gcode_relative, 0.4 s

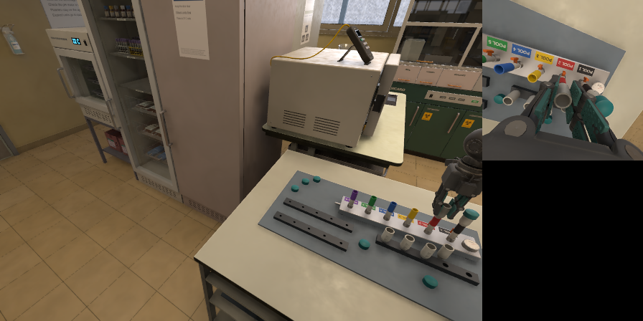R 716 -556 152, 1 -3 -100, -38 -93 2, 22. Base. Camera 137 11 671, 82 11 -56, 13 -99 0

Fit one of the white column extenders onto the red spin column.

G91 G1 X0.5 Y0.5 Z-4.2 A0.0 B0.0 C0.0 S13.8
